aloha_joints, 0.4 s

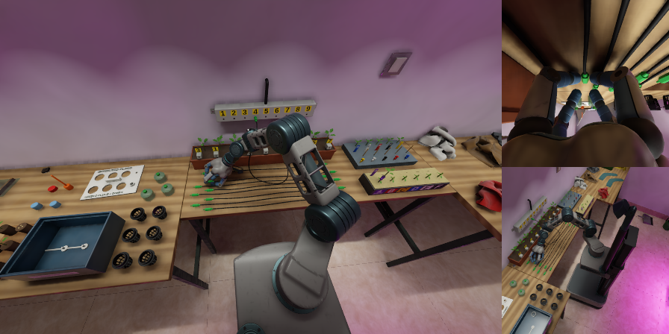R joints 40 -68 47 93 -34 14 -88, 544 289 29, 3 63 -78, -68 58 45, 29, tips 0 -24 157, 24 0 157, 0 24 158, -24 0 158. Torso joints 538. Base. Head -8 50. Camera 16 152 726, 64 -9 -77, -14 -99 0
[0.697, -1.181, 0.825, 1.632, -0.597, 0.251, -1.542, 0.18, 0.000, -0.024, 0.157, 0.024, 0.000, 0.157, 0.000, 0.024, 0.158, -0.024, 0.000, 0.158, 0.538, 0.000, 0.000, 0.000, -0.141, 0.872]

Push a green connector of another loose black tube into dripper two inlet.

[0.697, -1.181, 0.825, 1.632, -0.596, 0.252, -1.541, 0.09, 0.000, -0.016, 0.158, 0.018, 0.000, 0.157, 0.000, 0.016, 0.158, -0.016, 0.000, 0.158, 0.538, 0.000, 0.000, 0.000, -0.141, 0.871]
